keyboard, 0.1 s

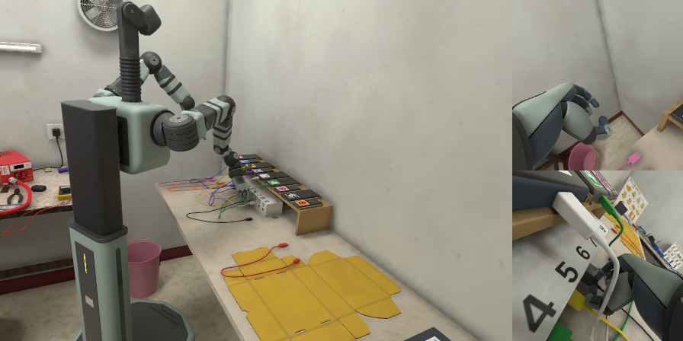R -2 626 1341, 13 99 -2, 39 -7 -92, 6, tips 14 25 90, 15 50 92, 6 38 53, -8 35 47. L -233 445 1679, 46 87 19, 37 0 -93, 11, tips 14 -23 90, 15 -56 92, 5 -36 62, -8 -34 55. Base. Camera 647, 3 33 94, 100 -8 0

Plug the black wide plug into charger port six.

R> d1 w1 x6 L> x1
